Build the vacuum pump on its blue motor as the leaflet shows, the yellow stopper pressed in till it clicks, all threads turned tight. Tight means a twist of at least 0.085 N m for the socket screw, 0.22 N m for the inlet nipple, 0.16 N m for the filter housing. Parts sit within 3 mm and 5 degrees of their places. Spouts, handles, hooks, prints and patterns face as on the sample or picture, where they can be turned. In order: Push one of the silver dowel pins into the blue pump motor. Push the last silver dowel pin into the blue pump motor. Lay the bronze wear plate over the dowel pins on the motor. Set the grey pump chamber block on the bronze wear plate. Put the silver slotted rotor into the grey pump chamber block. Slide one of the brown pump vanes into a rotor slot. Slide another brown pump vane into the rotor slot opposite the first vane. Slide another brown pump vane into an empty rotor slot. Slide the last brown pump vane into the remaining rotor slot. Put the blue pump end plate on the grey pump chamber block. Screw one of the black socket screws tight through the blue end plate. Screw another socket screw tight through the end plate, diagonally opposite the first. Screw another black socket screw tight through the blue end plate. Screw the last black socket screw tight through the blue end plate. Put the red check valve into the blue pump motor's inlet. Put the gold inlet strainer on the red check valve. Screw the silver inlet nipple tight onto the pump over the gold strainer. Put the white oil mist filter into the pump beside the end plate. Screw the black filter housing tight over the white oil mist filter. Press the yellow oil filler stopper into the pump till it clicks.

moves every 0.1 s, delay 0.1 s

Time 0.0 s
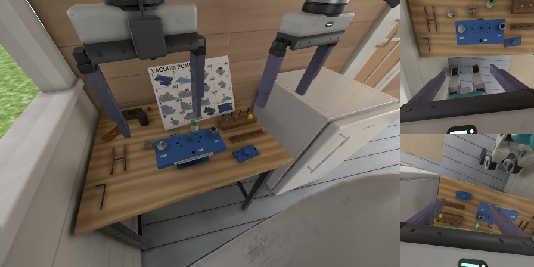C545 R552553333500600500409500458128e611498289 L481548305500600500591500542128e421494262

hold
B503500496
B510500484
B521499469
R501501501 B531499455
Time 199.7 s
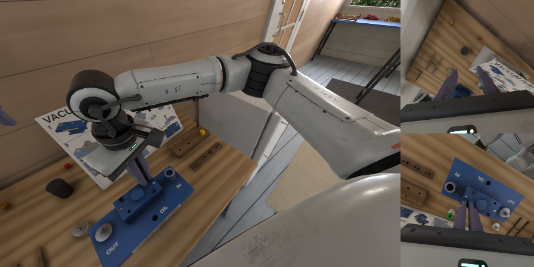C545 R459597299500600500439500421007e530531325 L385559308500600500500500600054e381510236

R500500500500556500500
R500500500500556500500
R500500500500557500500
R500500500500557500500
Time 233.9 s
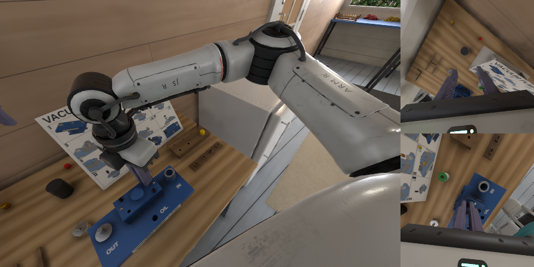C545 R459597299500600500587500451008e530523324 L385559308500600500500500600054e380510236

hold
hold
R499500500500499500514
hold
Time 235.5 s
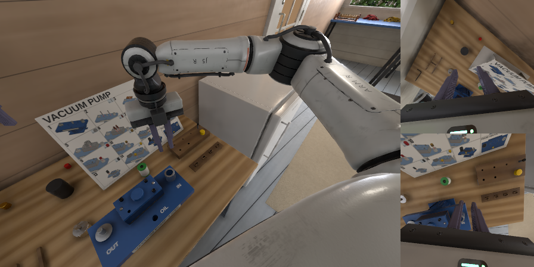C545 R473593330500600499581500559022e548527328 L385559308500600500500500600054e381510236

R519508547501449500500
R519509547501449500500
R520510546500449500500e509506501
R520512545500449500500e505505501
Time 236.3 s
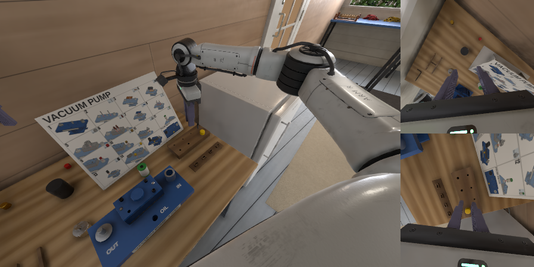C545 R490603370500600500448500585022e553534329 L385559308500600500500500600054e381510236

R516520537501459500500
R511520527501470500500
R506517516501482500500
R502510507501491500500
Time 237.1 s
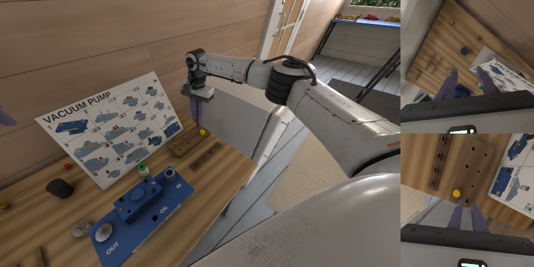C545 R496613382500600500414500551022e549539329 L385559308500600500500500600054e381510236

R500507500
R501514499
R501516499
R501514499
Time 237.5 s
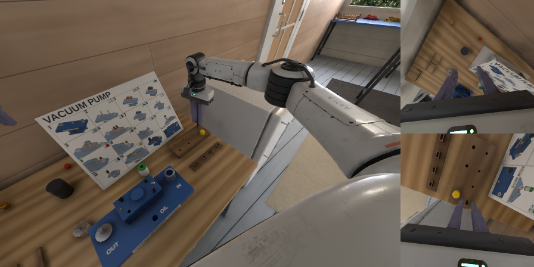C545 R496616382500600500414500551022e549541329 L385559308500600500500500600054e381510236

R501509500
hold
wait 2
R500500500500500500478
hold
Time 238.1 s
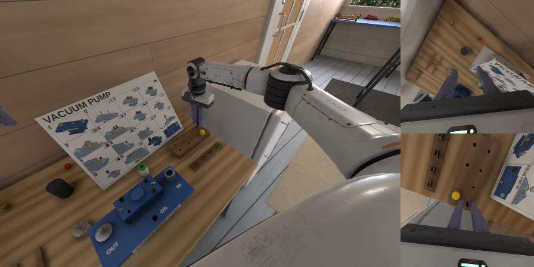C545 R496619382500600501414500552022e549543329 L385559308500600500500500600054e381510236

hold
hold
hold
hold
R500496500
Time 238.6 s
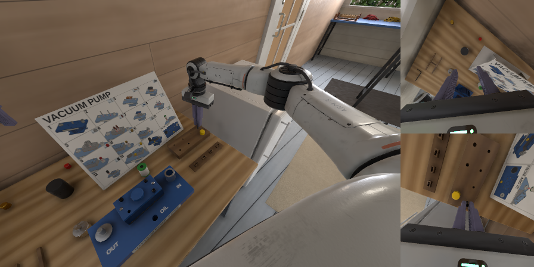C545 R496619382500600501414500552008e549543329 L385559308500600500500500600054e381510236

R500488500
R499480499
R499475499500499500500
R500472495499497500500
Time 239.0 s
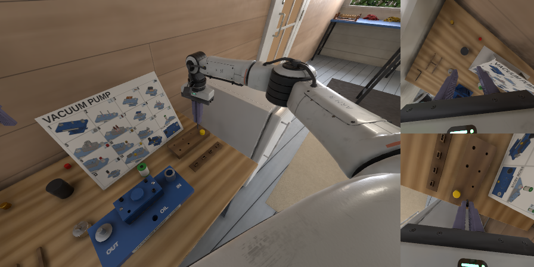C545 R496613382500600501414500551008e549540329 L385559308500600500500500600054e381510236

R499466489499494500500
R497463480500489500500
R494463469500484499500
R493467462499480499500
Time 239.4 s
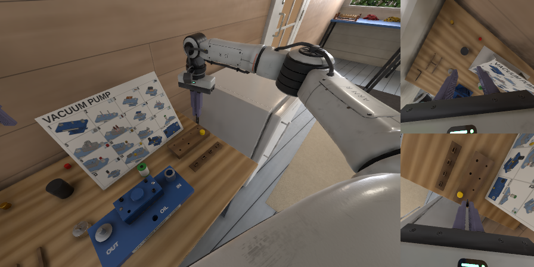C545 R494597373500600501407500537008e555532329 L385559308500600500500500600054e381510236

R491472458499477500500
R489476455499475500500
R487480453499474500500
R486482452499474500500
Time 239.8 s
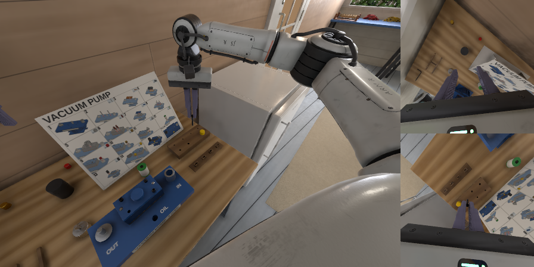C545 R490586355500600501400500501008e560527328 L385559308500600500500500600054e381510236

R485485452499473500500e495489499
R484488452499472499500
R482490451499472499500
R481491451499472500500
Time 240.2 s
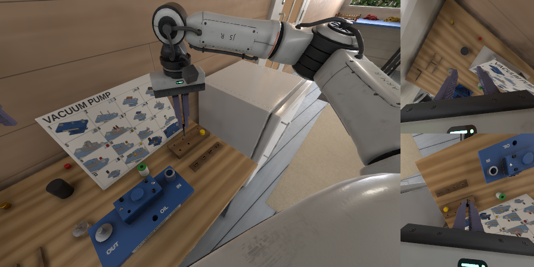C545 R484581336500600501406501465008e558524328 L385559308500600500500500600054e381510236

R480493452499472500500
R479495453499472500500
R478496453499472500500
R477497453499472500500
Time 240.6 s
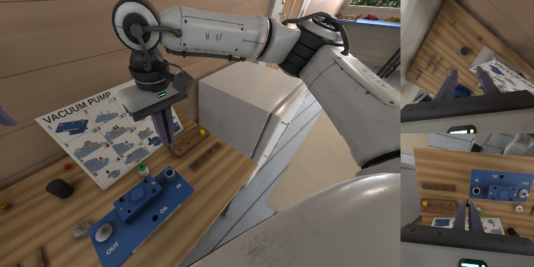C545 R474577313500600501433501426008e546521327 L385559308500600500500500600054e381510236

R476499453499472500500
R476502454499472500500
R475504455499473500500
R474506458500474501500e464499487
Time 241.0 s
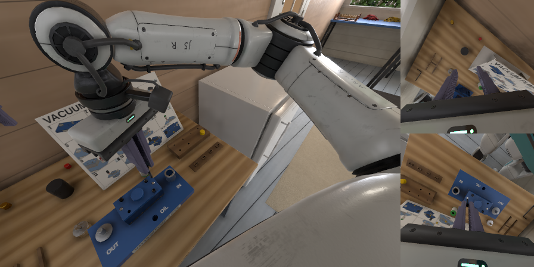C545 R463578293501600500469500405008e530521324 L385559308500600500500500600054e381510236

R476510463500477501500
R481512471500482500500
R487513482499488500500
R493511491499494501500
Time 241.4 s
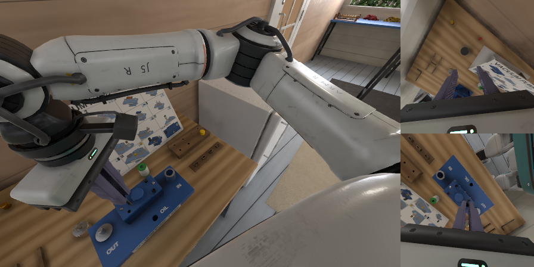C545 R454583280501600500497500400008e518523319 L385559308500600500500500600054e381510236

R498506497
hold
R500500500500500500500
hold
R500501500
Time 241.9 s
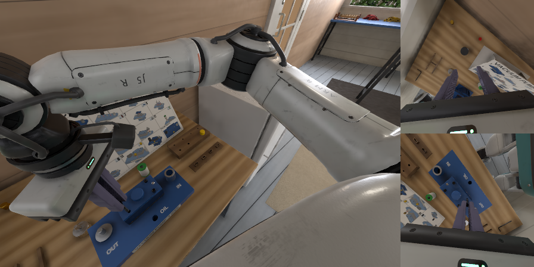C545 R454584279500600500499500400008e517524319 L385559308500600500500500600054e381510236

R500503501
R500505501
R500505500
R500505500
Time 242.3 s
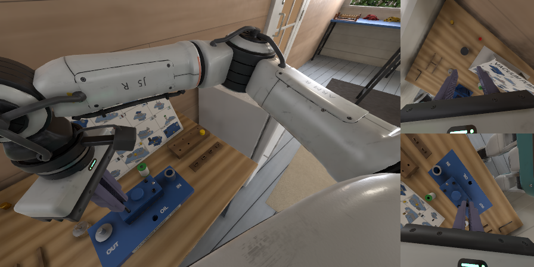C545 R454586279500600500499500400008e517524319 L385559308500600500500500600054e381510236

R500505500
R500505500
R500505500
R500505500
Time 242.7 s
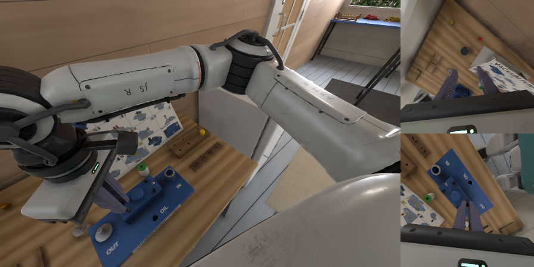C545 R454588279500600500499500400008e517526319 L385559308500600500500500600054e381510236

R500505500
R500505500
R500505500
R500505500
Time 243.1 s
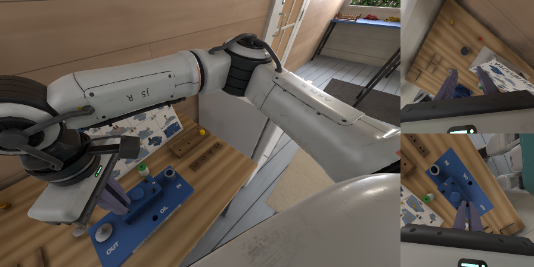C545 R454590279500600500499500400008e517527319 L385559308500600500500500600054e381510236

R500505500
R500505500
R500506500
R500506500
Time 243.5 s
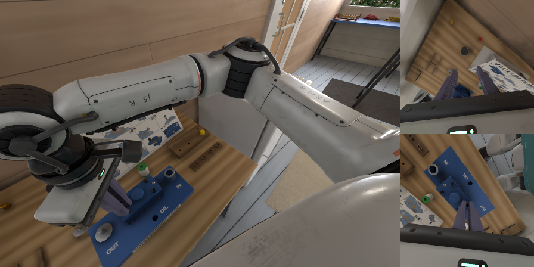C545 R454593279500600500499500400008e517528319 L385559308500600500500500600054e381510236

R500505500
R500505500
R500505500
R500505500
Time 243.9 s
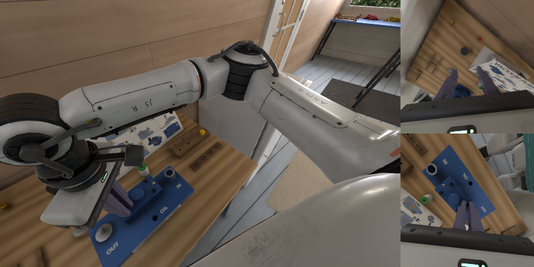C545 R454595279500600500499500400008e517529319 L385559308500600500500500600054e381510236

R500505500
R500505500
R500505500
R499504500
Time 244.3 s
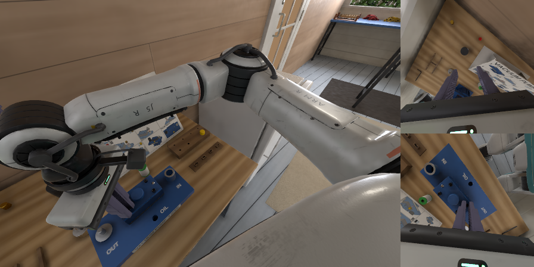C545 R454597279500600500499500400008e517530320 L385559308500600500500500600054e380510236

R500500500
hold
hold
hold
hold
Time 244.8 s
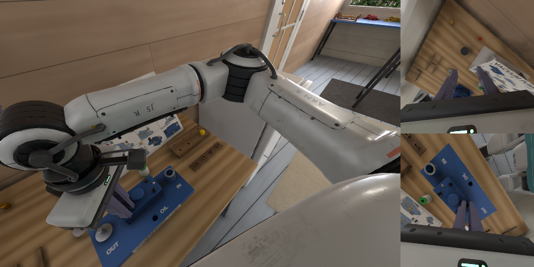C545 R454597279500600500499500400008e517530319 L385559308500600500500500600054e381510236

hold
R499500500500504500500
R499500501501523500500
R499500501501543500500
R499500500500553500500
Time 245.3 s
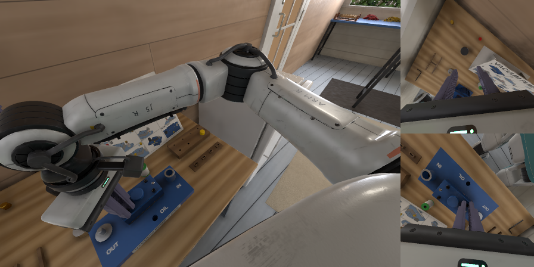C545 R454597279501600500466500406008e517530319 L385559308500600500500500600054e380510236

R499500500500555501500
R499500500500556501500
R499500500500556500500
R499500500500555500500
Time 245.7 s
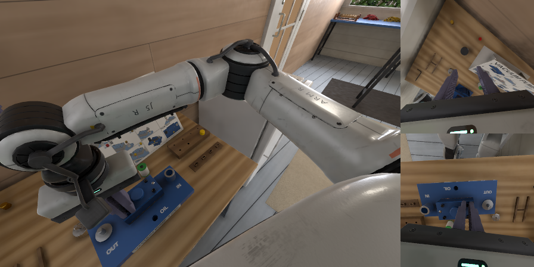C545 R454597279501600500408501462008e517528319 L385559308500600500500500600054e380510236

R499500500500555501500
R499500500500556501500
R499500500500556501500
R499500500500555500500
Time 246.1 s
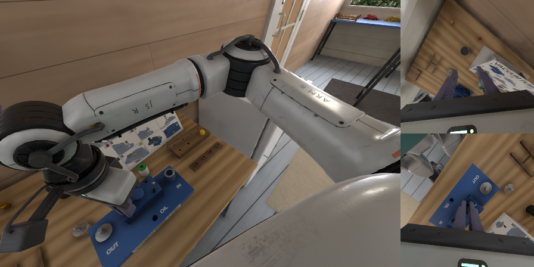C545 R454597279500600500406500533008e517527319 L385559308500600500500500600054e380510236

R498500500500555500500
R498500500501556501500
R498500500501556501500e500489498
R498500500500555501500
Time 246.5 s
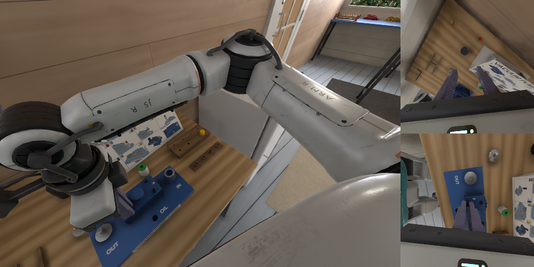C545 R454597279501600500470500595008e517524318 L385559308500600500500500600054e380510236

R498500500500555501500
R498500500501555501500
R498500501501556501500
R498500501500556501500
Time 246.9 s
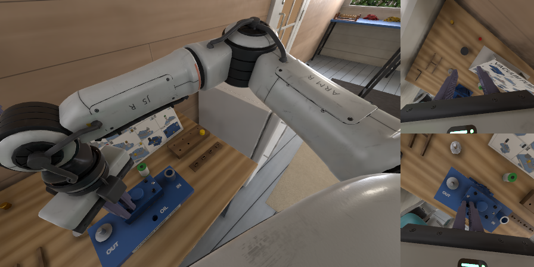C545 R454597279500600500550500586008e517520318 L385559308500600500500500600054e380510236

R498500501500555501500
R498500501500555500500
R498500501501556500500
R498500501501556501500
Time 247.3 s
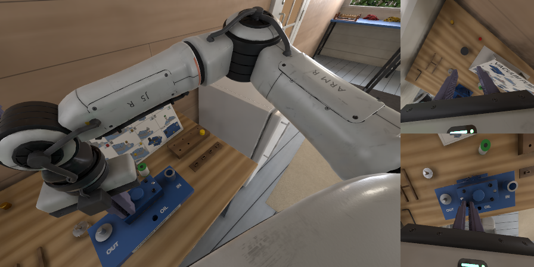C545 R454597279501600500598499521008e517517317 L385559308500600500500500600054e380510236

R499500501501555501500
R499500501500555500500
R499500501500552500500
R499500501501533500500
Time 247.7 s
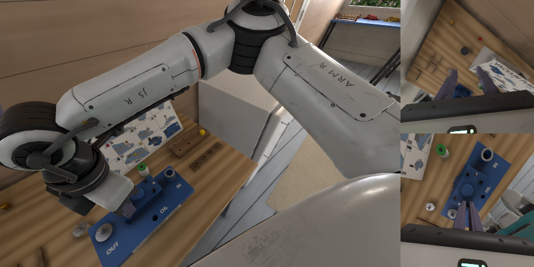C545 R454597279500600500583499444008e517513316 L385559308500600500500500600054e380510236

hold
hold
R499500501500500501500
hold
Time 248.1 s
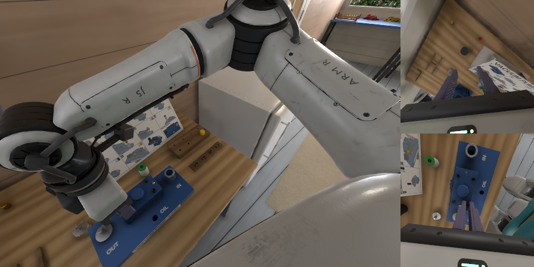C545 R454597279500600500576500435008e517512315 L385559308500600500500500600054e381510236

hold
R499500501501499500510
R499500501501499500509
hold
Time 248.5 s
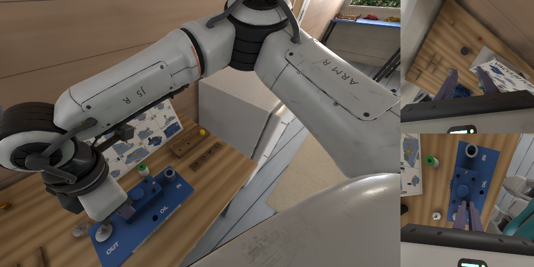C545 R454597279501600500576500436008e517512315 L385559308500600500500500600054e380510236

hold
R500500500500496500500
R500500500500477500500
R500500500500456500500
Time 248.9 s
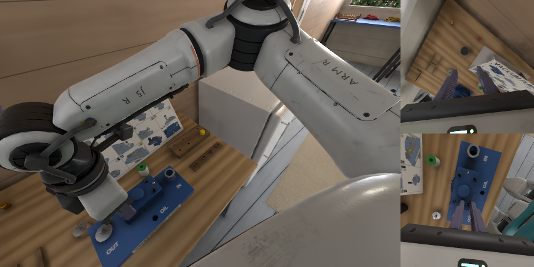C545 R454597280500600501585500447017e517513315 L385559308500600500500500600054e381510236

R501500500499446500500
R501500500500444500500
R500500500500443500500
R500500500500443500500
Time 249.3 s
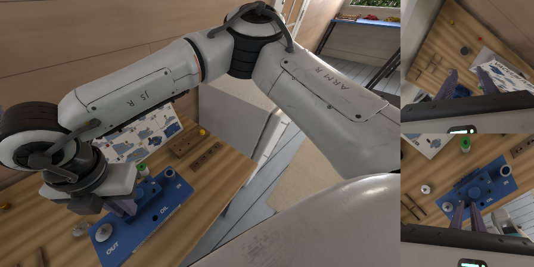C545 R454597279500600500596500527017e517518317 L385559308500600500500500600054e381510236

R500501500500444500500
R500500500500444500500
R500500500500444500500
R500500500500444500500
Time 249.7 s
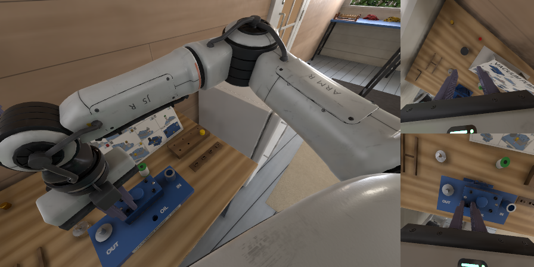C545 R454597279500600500544500590017e518522318 L385559308500600500500500600054e381510236

R500500500500444500500
R500500500500444500500
R500500500500444500500
R500500500500444500500
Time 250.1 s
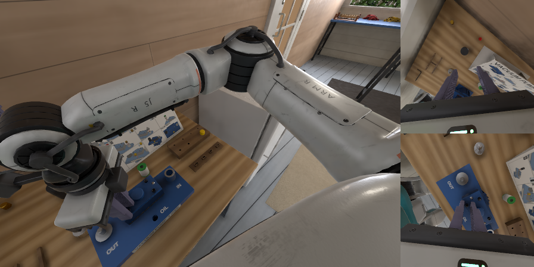C545 R454597279500600500463500593017e518525319 L385559308500600500500500600054e381510236

R500500500500444500500
R500500500500444499500
R500500499500443499500
R500500499500443500500
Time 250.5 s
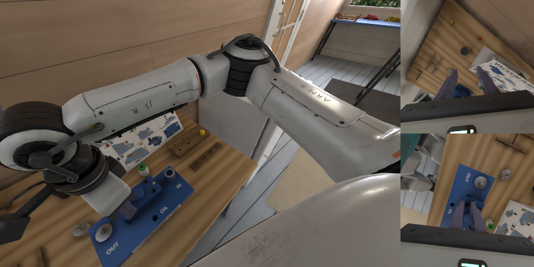C545 R454597279501600500406500534017e517527319 L385559308500600500500500600054e381510236

R500500500500444500500
R500500501500444500500
R500500500500444500500
R501500500500444500500
